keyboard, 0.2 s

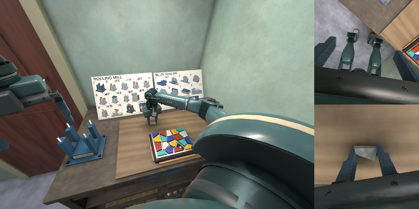R -31 496 507, 0 100 0, -91 0 -41, 39. L -286 197 174, 0 100 0, 75 0 66, 110. Base. Head -41 35. Camera 533, 0 57 82, 100 0 0

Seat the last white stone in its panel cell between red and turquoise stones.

R> d13 r16 s16 e2 x10
